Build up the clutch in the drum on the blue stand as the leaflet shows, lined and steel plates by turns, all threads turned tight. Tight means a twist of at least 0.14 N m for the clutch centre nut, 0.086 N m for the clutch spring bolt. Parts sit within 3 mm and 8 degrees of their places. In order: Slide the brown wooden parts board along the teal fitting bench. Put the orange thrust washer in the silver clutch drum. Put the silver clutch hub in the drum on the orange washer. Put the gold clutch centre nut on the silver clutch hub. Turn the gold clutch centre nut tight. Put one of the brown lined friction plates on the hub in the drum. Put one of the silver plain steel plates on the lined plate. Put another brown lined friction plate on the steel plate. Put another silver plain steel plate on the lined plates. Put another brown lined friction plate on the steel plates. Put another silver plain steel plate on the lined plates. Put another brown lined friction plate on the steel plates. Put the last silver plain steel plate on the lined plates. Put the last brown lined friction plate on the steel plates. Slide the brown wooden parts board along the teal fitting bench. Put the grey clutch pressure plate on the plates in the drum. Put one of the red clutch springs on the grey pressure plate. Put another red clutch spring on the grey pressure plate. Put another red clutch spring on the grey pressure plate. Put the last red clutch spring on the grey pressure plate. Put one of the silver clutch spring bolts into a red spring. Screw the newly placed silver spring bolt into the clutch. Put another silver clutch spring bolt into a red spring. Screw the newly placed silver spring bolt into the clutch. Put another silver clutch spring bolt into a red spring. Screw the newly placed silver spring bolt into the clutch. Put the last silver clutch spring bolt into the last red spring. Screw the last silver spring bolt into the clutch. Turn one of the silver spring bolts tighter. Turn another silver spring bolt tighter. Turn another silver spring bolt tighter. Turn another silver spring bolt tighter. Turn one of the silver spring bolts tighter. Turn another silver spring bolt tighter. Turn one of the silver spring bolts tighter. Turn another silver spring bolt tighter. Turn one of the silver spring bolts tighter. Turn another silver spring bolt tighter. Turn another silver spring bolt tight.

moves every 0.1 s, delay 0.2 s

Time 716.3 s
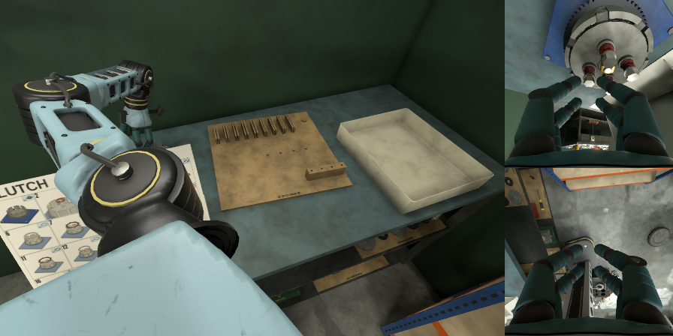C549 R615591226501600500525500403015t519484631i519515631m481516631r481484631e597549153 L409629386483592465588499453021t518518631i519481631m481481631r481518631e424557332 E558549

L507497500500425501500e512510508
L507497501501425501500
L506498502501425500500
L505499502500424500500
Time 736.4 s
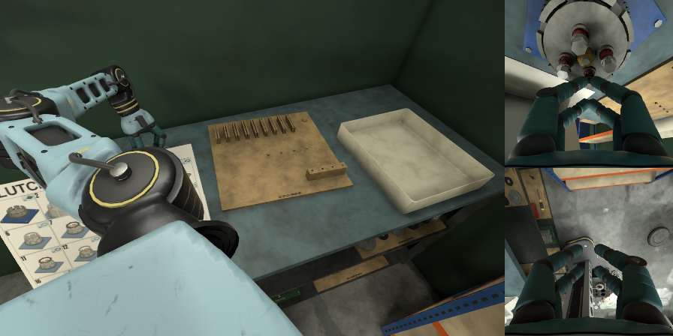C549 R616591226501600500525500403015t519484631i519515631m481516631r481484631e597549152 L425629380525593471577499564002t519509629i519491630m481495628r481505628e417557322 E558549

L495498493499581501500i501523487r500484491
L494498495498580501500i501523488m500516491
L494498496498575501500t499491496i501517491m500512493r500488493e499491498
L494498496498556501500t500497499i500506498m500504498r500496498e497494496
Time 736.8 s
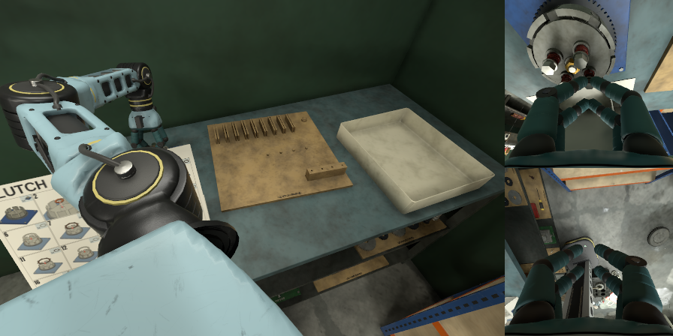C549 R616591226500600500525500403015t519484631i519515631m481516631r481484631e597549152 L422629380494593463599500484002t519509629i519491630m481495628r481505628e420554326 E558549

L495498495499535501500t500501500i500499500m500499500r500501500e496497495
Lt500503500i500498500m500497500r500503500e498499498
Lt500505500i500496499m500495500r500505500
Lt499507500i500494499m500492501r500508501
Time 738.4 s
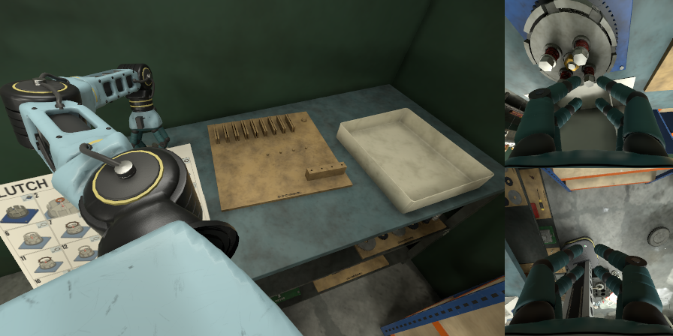C549 R615591226500600500525500403015t519484631i519515631m481516631r481484631e597549153 L424629379510592463596500526021t519518631i519482631m481482631r481518631e419556327 E558549

L504499504500425499500
L503499505500425499500e478505461
L502499505500425499500e478503458
L501498505500425499500t500496500i500506499m500505500r500496500e479500454
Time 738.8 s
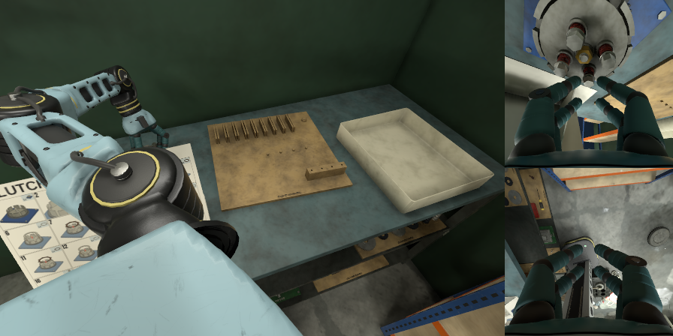C549 R616591227500600500525500403015t519484631i519515631m481516631r481484631e597549153 L426629381533592481549500587021t519518631i519482631m481482631r481519631e414558318 E558549

L500498505500425499500e482494456
L499498505501429499500t500496500i500506500r500496500e485490460
L499498504501447499500t500496500i500500501m500505500r500496500
Lt500496500i500499500m500505500r500496500
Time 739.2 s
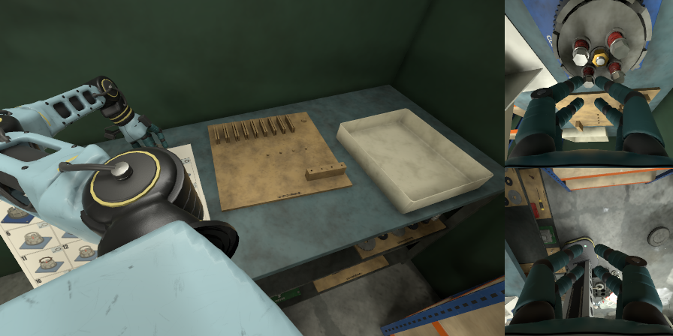C549 R616592227500600500525500403015t519484631i519515631m481516631r481484631e597549154 L426630384536593510472500596013t519515631i519485631m481486631r481515631e408558305 E558549

Lt500496500r500496500
Lt500501500m500505500r500496500
Lm500505500r500496500
Lm500505500r500496500
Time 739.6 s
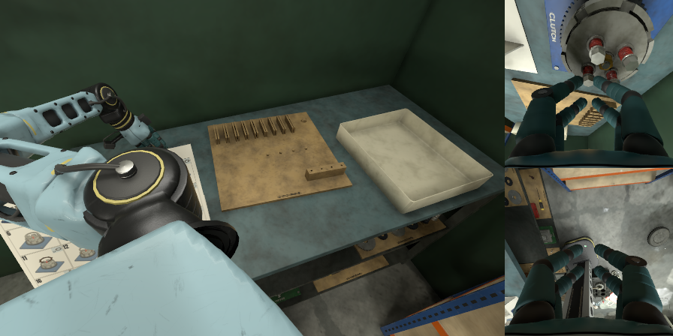C549 R616591227500600500525500403015t519484631i519515631m481516631r481484631e597549153 L426630385533592521447500585012t519512631i519484631m481491631r481511631e407555301 E558549

Lr500496500
Lr500496500
Lt500499499i500502499m500502499r500499499
Lt500490496i500515494m500515492r500486493
Lt500495500i500505500m500502500r500496500
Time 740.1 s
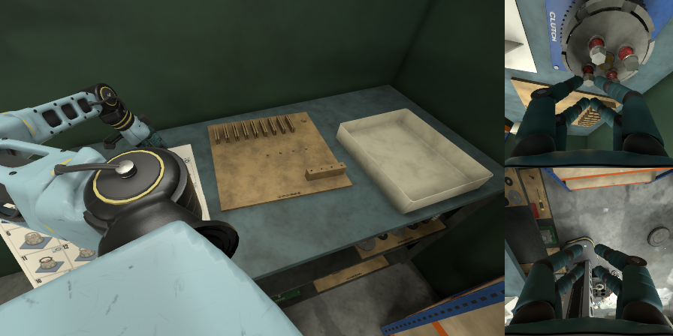C549 R616591227500600500525500403015t519484631i519515631m481516631r481484631e597549153 L426630385533592521447500585013t519514631i519484631m481494632r481508631e407556301 E558549

Lt500499500i500503499m500504498r500496499
Lt500491496i500516493m500517491r500483491
Lt500482490i500529483m500530479r500471480
Lt500478487i500533478m500534474r500467475
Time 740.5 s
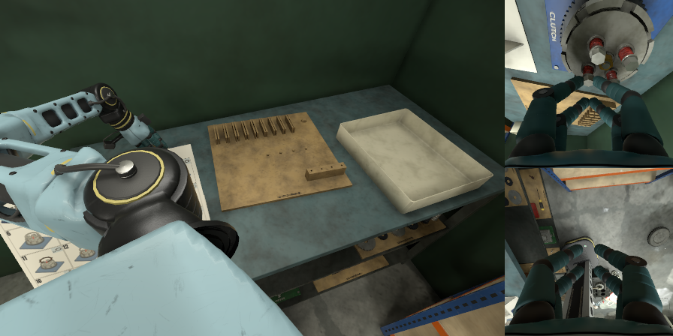C549 R616591227500600500525500403015t519484631i519515631m481516631r481484631e597549154 L426630385533592521447500585008t519512630i519487630m481495631r481506631e407555301 E558549

Li500533479r500467476
hold
Lt500480489
hold
L500499498500503500500
L500499497500519500500
L501499495500538500500
L501499494500553500500e510511527
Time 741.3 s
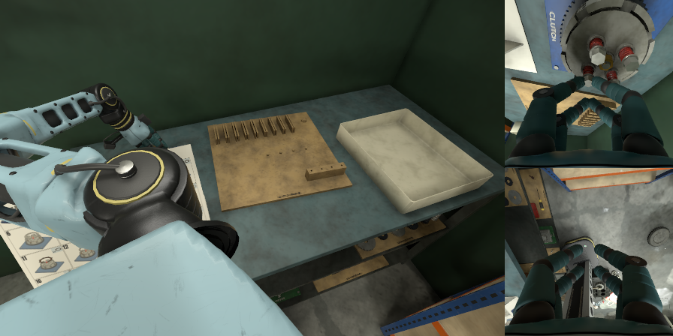C549 R616591227500600500525500403015t519484631i519515631m481516631r481484631e597549153 L426630385534592520449500586006t519510629i519488630m481496631r481506630e407556302 E558549

L500499493500561500500e514510535
L499499493501564500500e516507538
L498499493501565500500e518503539
L497499493501565500500e519499538
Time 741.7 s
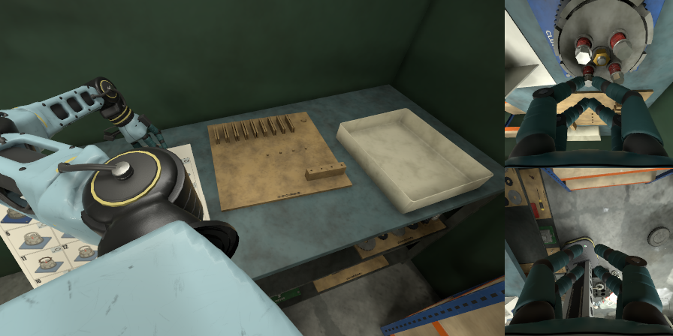C549 R615591227500600500525500403015t519484631i519515631m481516631r481484631e597549153 L427630383539592500500500600006t519510629i519488630m481496631r481506630e410559311 E558549

L496499494500562500500e519498533
L497499495500546500500
hold
L498499498500512500500
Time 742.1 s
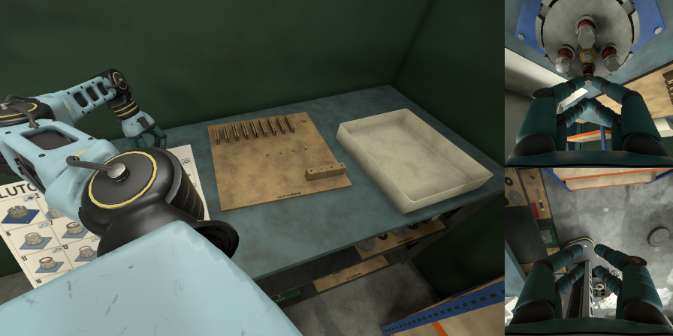C549 R615591227500600500525500403015t519484631i519515631m481516631r481484631e597549153 L426630381529592474567500575006t519510629i519488630m481496631r481506630e415558321 E558549

hold
hold
hold
L498499499500507500500
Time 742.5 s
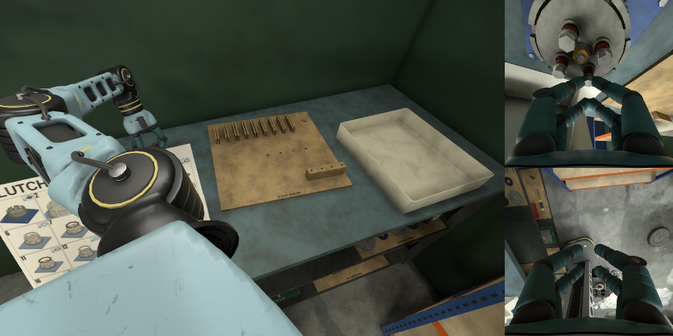C549 R615591226500600500525500403015t519484631i519515631m481516631r481484631e597549153 L425629380527592471574500567006t519511629i519488630m481496631r481506630e416558323 E558549

L498499498500513500500
L497499498501519500500
L497499498501520500500
L498499498501516500500
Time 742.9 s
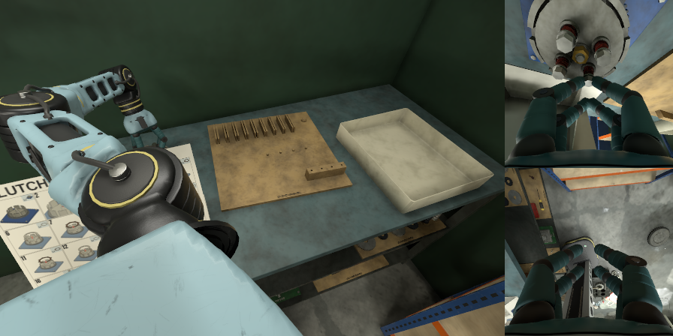C549 R615591227500600500525500403015t519484631i519515631m481516631r481484631e597549153 L425629380524592469579500561006t519511629i519488630m481496631r481506630e417558324 E558549

hold
hold
hold
hold
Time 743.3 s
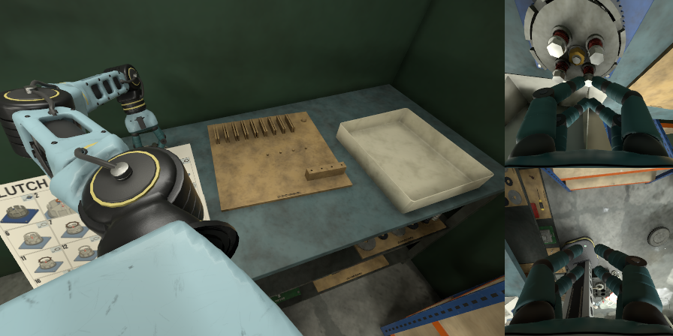C549 R615591227500600500525500403015t519484631i519515631m481516631r481484631e597549153 L425629380519592466588499548006t519511629i519488630m481496631r481506630e418557325 E558549

L499499499500500501500
hold
hold
L498499499500508500500
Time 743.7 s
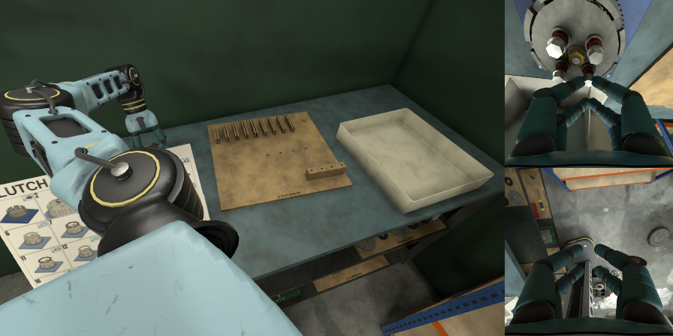C549 R615591227500600500525500403015t519484631i519515631m481516631r481484631e597549153 L425629380519592465588500547006t519511629i519488630m481496631r481506630e418557325 E558549

L497499499500516500500
L497499498501522500500
L497499498501523500500
L497499499501518500500
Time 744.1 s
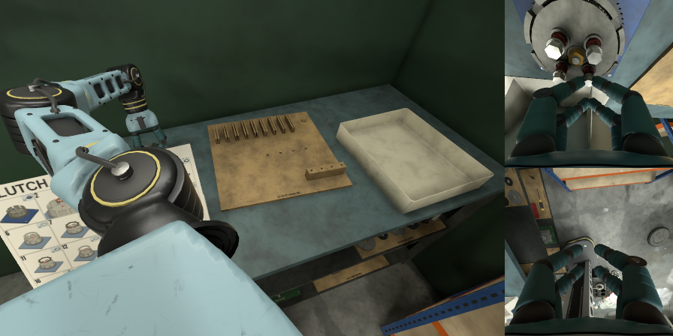C549 R615591227500600500525500403015t519484631i519515631m481516631r481484631e597549153 L424629380515592464592500539006t519511629i519488630m481496631r481506630e419556327 E558549

L498499499500511500500
hold
Li501533479
hold
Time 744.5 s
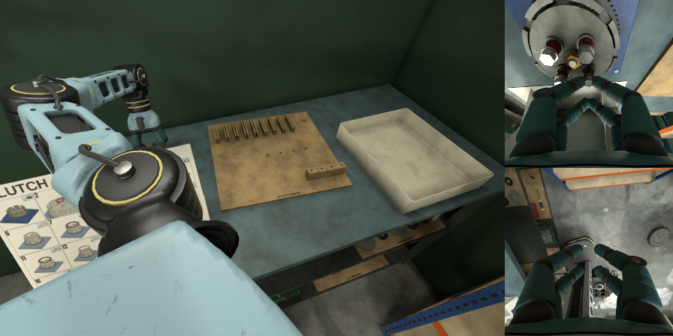C549 R615591227500600500525500403015t519484631i519515631m481516631r481484631e597549153 L424629379509592462598500521006t519511629i519488630m481496631r481506630e420556327 E558549

Lt499480489i501533478
L499499499501501500500i501533478
L498499499501506500500i501533478e499503499
Re500496501 L498499499501511500500i501533478
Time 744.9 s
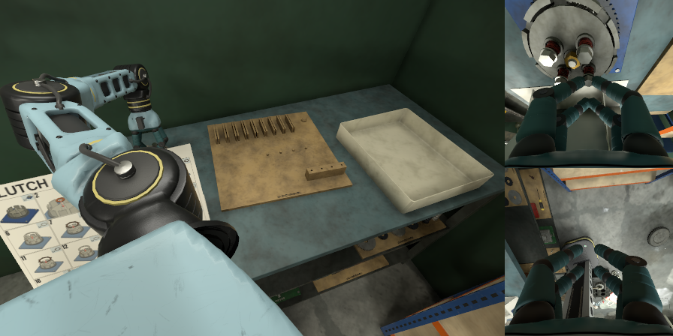C549 R615591227500600500525500403015t519484631i519515631m481516631r481484631e597549153 L424629379508592461598500520006t519511629i519488630m481496631r481506630e420556327 E558549

L497499499500516500500i501533479
L497499499500517500500i501533479
L498499499500513500500i502533478
Li502533479
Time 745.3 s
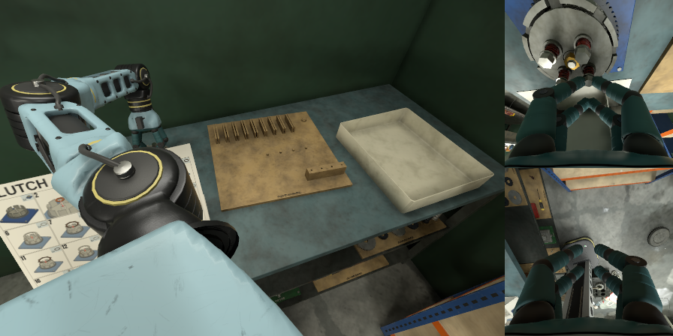C549 R615591227500600500525500403015t519484631i519515631m481516631r481484631e597548153 L423629379504592461600500509006t519511629i519488630m481496631r481506630e420556328 E558549

Li502533478
Li502533478
Li502533478
Li502533478
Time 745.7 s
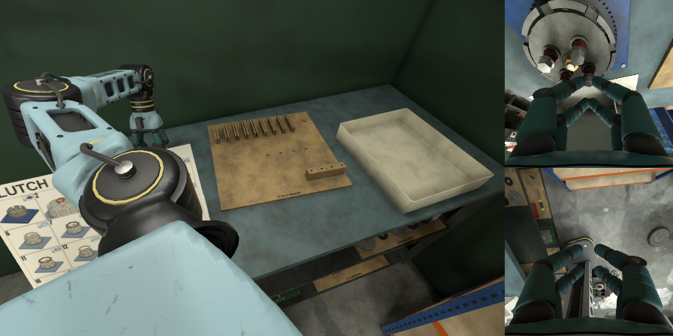C549 R615591227500600500525500403015t519484631i519515631m481516631r481484631e597548153 L423629379501592461600500501006t519511629i519488630m481496631r481506630e420555328 E558549

L499499499501502500500i502533478
L498499499501506500500i502533478
L498499499500512500500i502533478
L498499500500516500500i502533478
L498499500500517500500i502533478e500502499
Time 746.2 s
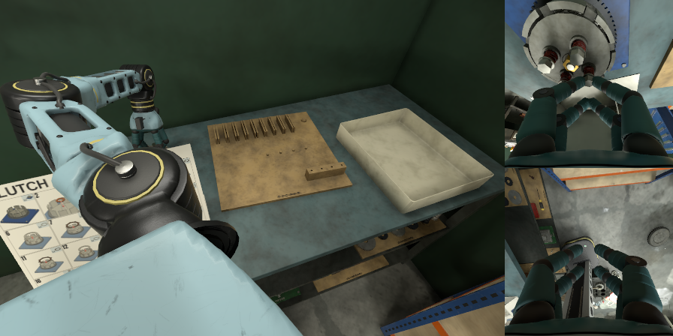C549 R615591227500600500525500403015t519484631i519515631m481516631r481484631e596548153 L423629379499592461600500496006t519511629i519488630m481496631r481506630e420555328 E558549

L498499500500513500500i502533478
Li502533478
Li502533478
Li502533478
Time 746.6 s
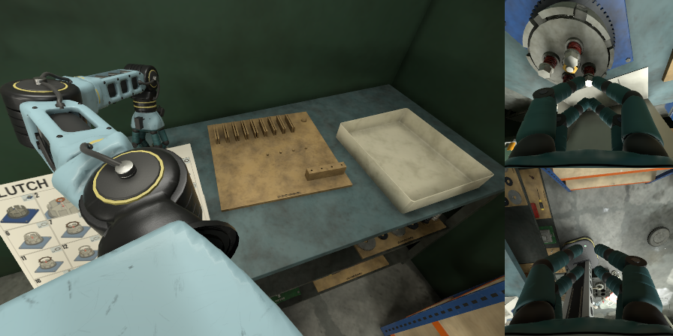C549 R615591227500600500525500403015t519484631i519515631m481516631r481484631e597548153 L422629379493592461598500481006t519511629i519488630m481496631r481506630e420555328 E558549

Li502533478
Li502533478
L499499499501501500500i502533478
L499499499501506500500i502533478
L498499500501511500500i502533478
L498499500500515500500i502533478
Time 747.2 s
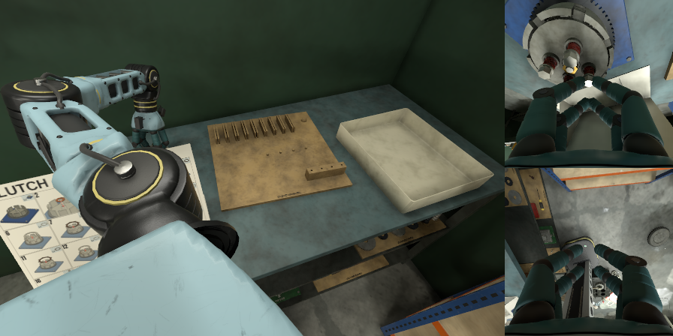C549 R615591227500600500525500403015t519484631i519515631m481516631r481484631e597548153 L422629379492592462598500479006t519511629i519488630m481496631r481506630e420555328 E558549

L498499500500516500500i502533478
L498499500500512500500i502533478
Li502533478
Li502533478
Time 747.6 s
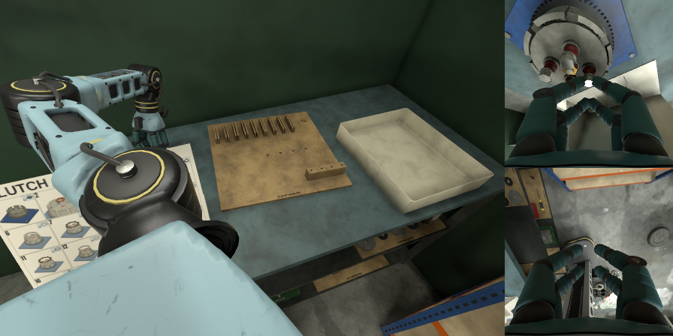C549 R615591227500600500525500403015t519484631i519515631m481516631r481484631e597548153 L422629380487592463594500466006t519511629i519488630m481496631r481506630e420555328 E558549

Li502533478
Li502533478
Li502533478
Lt499485493i502526485m500527483r500474484
